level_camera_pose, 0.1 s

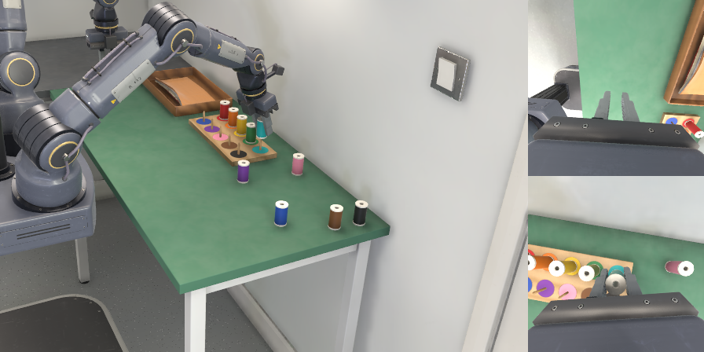R 45 757 1651, 25 94 23, 69 0 -73, 28. L -417 685 1846, 0 100 0, 88 0 48, 20. Base. Camera 1617, 3 48 88, 100 -6 0
R511689663525594523569500427028 L396671712500600500588500548020 B500500500

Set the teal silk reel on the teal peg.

R511690662525594523569500427023
